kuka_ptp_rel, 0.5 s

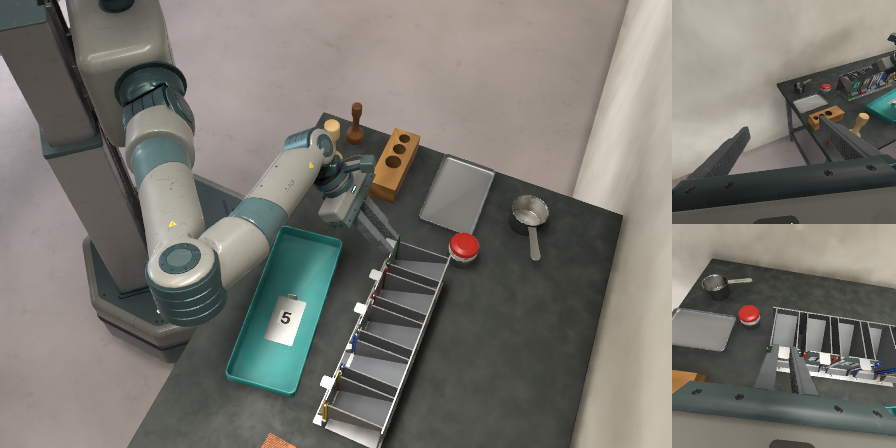R joints 22 107 -20 144 60 -80 -84, 433 -544 947, 48 -43 -77, -66 -75 0, 19. L joints 72 35 -34 120 -99 78 18, 600 53 1122, 43 -75 -50, -86 -51 3, 128. Torso joints 573. Camera 101 -1121 2051, 19 50 -85, 95 -32 3

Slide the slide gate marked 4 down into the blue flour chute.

R: PTP_REL {A1 1.13, A2 0.63, A3 2.63, A4 -0.18, A5 3.48, A6 -1.25, A7 -1.46}
R: GRIP(0.0)
L: PTP_REL {A1 -0.01, A2 0.04, A3 0.04, A4 0.10, A5 0.03, A6 0.00, A7 0.05}
